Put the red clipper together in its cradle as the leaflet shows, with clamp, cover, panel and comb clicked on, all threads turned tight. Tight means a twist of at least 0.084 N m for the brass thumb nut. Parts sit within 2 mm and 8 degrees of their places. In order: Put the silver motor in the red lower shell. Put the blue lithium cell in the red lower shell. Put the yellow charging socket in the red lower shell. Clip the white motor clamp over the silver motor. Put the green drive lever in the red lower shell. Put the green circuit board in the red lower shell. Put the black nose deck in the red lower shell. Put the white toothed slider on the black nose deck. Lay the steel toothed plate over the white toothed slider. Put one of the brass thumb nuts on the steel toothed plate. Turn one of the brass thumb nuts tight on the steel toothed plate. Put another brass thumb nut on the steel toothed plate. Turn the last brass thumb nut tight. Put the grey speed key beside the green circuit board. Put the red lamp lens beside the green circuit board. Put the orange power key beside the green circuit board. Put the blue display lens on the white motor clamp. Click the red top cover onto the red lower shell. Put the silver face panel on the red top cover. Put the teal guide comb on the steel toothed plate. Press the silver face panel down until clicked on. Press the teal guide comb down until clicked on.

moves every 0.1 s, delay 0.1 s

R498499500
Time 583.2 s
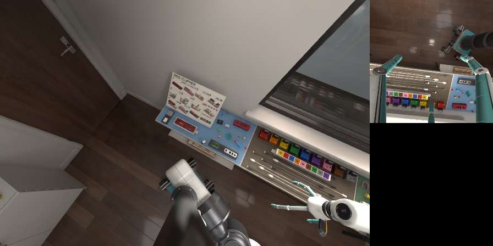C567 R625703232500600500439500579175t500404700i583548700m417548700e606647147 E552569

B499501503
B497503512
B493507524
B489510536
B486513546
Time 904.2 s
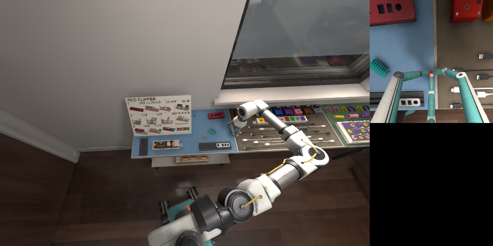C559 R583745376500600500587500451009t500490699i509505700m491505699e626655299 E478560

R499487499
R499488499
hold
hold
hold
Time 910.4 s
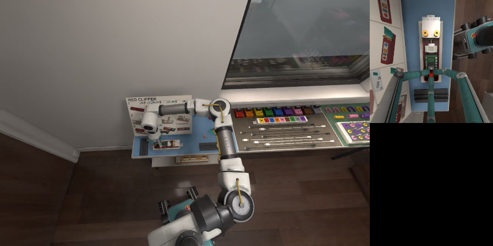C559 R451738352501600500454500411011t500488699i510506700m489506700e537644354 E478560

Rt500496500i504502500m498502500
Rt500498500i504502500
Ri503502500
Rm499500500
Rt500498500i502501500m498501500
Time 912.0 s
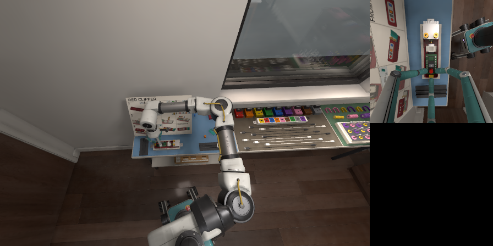C559 R451732352501600500454500411024t500482700i516509700m484509700e538642353 E478560

R531493506
R550493510500498500500m499501500e551493497
R561495512500497500500e560495494
R567498513500496500500
R569500513500495500500
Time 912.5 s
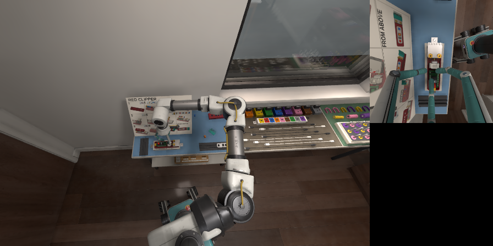C559 R471730356500600500457500410027t500480700i517510700m483510700e558640352 E478560

R569499513500495500500
R569498513500496499500
R569498513500496499500
R569499514500496499500
R569499514500495500500e557505468
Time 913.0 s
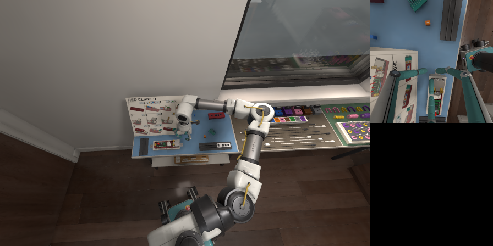C559 R501730363500600500463500407027t500480700i517510700m483510700e586643342 E478560

R568500513500495500500e555507465
R565503512500496499500e548509466
R558509511500496499500e542512468
R542523508500497499500e526512479
R524533504500497500500
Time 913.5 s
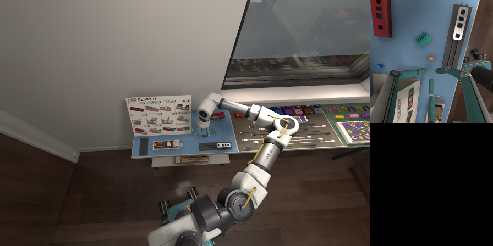C559 R527733368499600500469500405027t500480700i517510700m483510700e605646328 E478560

R510529501
hold
hold
hold
hold
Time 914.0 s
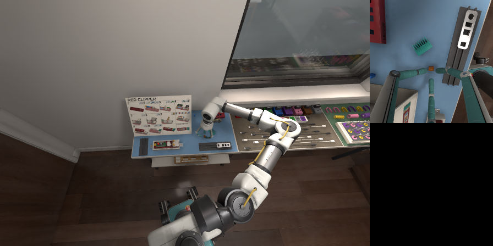C559 R529741368499600500471499404027t500480700i517510700m483510700e606648328 E478560

R499506499
R500512498501501499500
R500514498
R500512499
R499507499
hold
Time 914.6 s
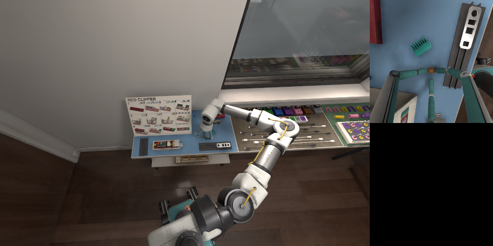C559 R530745368500600500470500405027t500480700i517510700m483510700e605649328 E478560

hold
hold
Rt500503500i498498500m503498500
R500499499t500505500i496497500m505497500
Rt500505500i496497500
Rt500505500i496498500m504498500
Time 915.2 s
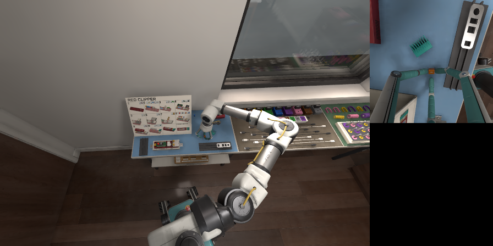C559 R530746369500600500470500405020t500484700i514508700m487508700e605650328 E478560

Rt500504499i495497498m505497498
Ri495497498m505497498
Rt500505498i494495498m505497498
R499497498
R499494498
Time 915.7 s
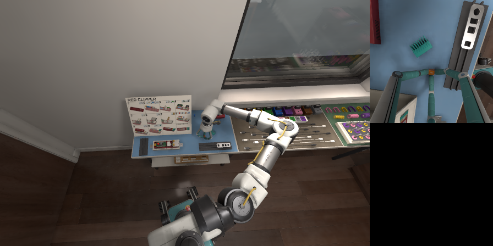C559 R530746368500600500470500405011t500486699i512508699m494504698e605650328 E478560

R499491499i496494498
R500489499
R500488499
R499488499
R499491498
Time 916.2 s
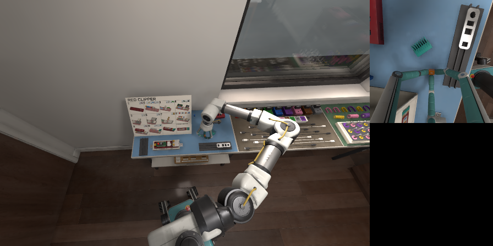C559 R530742369500600500470501405011t500486699i512508699m494504698e606649328 E478560

hold
hold
R499498499
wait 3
R499481499500485500500
R496466498500469500500
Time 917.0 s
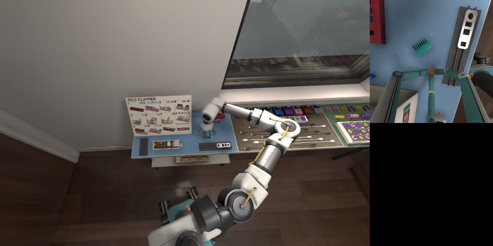C559 R530741368500600500470500405011t500486699i512508699m494504698e606648328 E478560

R485462495500453500500i496493498e496489503
R473471491500445500500e488489510
R460483489500441500500e477491519
R452492488500440500500e469493524
R448497486500439500500e464493526
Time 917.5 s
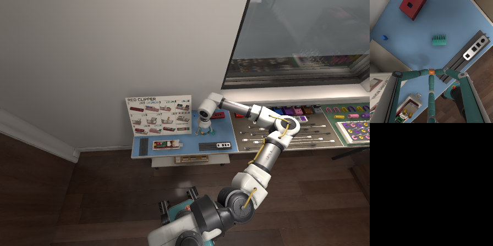C559 R520729366500600500541500409011t500486699i512508699m494504698e599644333 E478560

R446498486500439501500
R445499485500439501500
R446499485500439501500
R446499485500439501500
R446499485501439501500e454500520
